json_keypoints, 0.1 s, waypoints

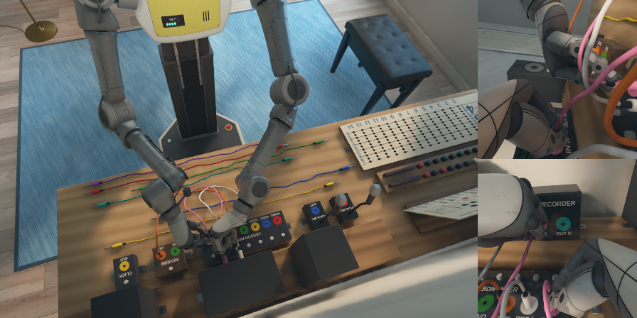R 718 -105 86, 12 60 -79, 98 -21 -1, 0, tips 17 40 135, 19 57 136, 7 48 69, -11 46 61. L 796 -66 146, 76 -15 -63, -4 96 -27, 0, tips 17 -42 134, 22 -51 134, 7 -48 68, -11 -47 60. Base. Camera 948 -96 1074, -44 16 -88, 28 96 4
{"right": {"points": [703.2, -176.7, 181.1, 707.8, -103.1, 85.9, 727.4, -107.3, 85.7], "thumb": [16.7, 40.0, 135.0], "index": [18.9, 56.9, 136.1], "middle": [7.2, 48.2, 68.8], "ring": [-10.8, 46.1, 61.5]}, "left": {"points": [705.4, -47.5, 221.6, 796.1, -55.9, 142.9, 796.8, -75.2, 148.3], "thumb": [17.2, -42.4, 134.2], "index": [21.5, -50.8, 134.0], "middle": [6.9, -48.1, 68.0], "ring": [-10.7, -46.9, 60.3]}, "base": [0.0, 0.0, 0.000]}

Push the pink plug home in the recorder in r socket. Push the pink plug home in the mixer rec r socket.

{"right": {"points": [703.0, -173.2, 161.5, 706.1, -100.6, 65.5, 725.7, -104.7, 65.1], "thumb": [17.8, 50.6, 131.9], "index": [19.7, 46.9, 133.0], "middle": [7.2, 47.3, 72.4], "ring": [-10.8, 45.0, 64.0]}, "left": {"points": [715.8, -46.1, 227.9, 807.1, -54.5, 149.9, 807.8, -73.8, 155.4], "thumb": [19.4, -60.4, 127.9], "index": [21.0, -40.0, 129.1], "middle": [6.9, -47.4, 68.5], "ring": [-10.7, -46.3, 60.4]}, "base": [0.4, 0.0, 0.000]}
